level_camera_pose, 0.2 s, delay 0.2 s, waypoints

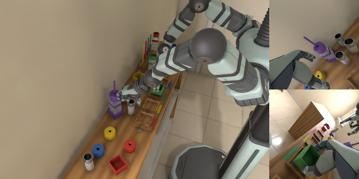R 145 805 892, 0 100 0, -37 0 -93, 53, tips 13 7 104, 20 74 105, 5 73 105, -8 36 47. L -6 705 682, -1 100 0, 93 1 -37, 74, tips 13 4 104, 20 -83 106, 5 -82 105, -8 -34 56. Base. Camera 875, 1 68 73, 100 -2 0
R536701473500600500463500407053t500500500i500500500m500500500r500500500 L498676421499600500593501463074t500500500i500500500m500500500r500500500 B500500500

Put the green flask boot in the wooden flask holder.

R536704473501600500463500407039t500514499i500494500m500492499 L499676421499600500592500462073r500501500 B500501500
